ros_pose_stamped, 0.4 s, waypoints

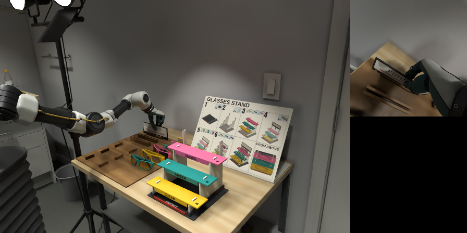R 589 -607 63, 1 0 -100, 77 -64 0, 0, tips 15 40 124, 23 54 125, 6 54 125, -10 41 58, -21 41 53. Base. Camera -786 -798 582, 95 6 -31, 4 -100 -5
pose: {position: {x: 0.5894, y: -0.6073, z: 0.0626}, orientation: {x: -0.906, y: -0.423, z: -0.003, w: 0.000}}
gripper: {position: 0.0000}
thumb: {thumb_x: 0.0150, thumb_y: 0.0400, thumb_z: 0.1241}
index: {index_x: 0.0231, index_y: 0.0543, index_z: 0.1253}
middle: {middle_x: 0.0063, middle_y: 0.0544, middle_z: 0.1252}
ring: {ring_x: -0.0095, ring_y: 0.0407, ring_z: 0.0577}
little: {little_x: -0.0214, little_y: 0.0407, little_z: 0.0525}
base: {forward: 0.0000, left: 0.0000, turn_left: 0.000}

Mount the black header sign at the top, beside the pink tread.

pose: {position: {x: 0.5880, y: -0.6077, z: 0.0958}, orientation: {x: -0.906, y: -0.422, z: -0.003, w: 0.000}}
thumb: {thumb_x: 0.0166, thumb_y: 0.0535, thumb_z: 0.1189}
index: {index_x: 0.0224, index_y: 0.0482, index_z: 0.1229}
middle: {middle_x: 0.0062, middle_y: 0.0478, middle_z: 0.1218}
ring: {ring_x: -0.0105, ring_y: 0.0419, ring_z: 0.0566}
little: {little_x: -0.0214, little_y: 0.0417, little_z: 0.0513}
base: {forward: -0.0001, left: 0.0000, turn_left: 0.000}
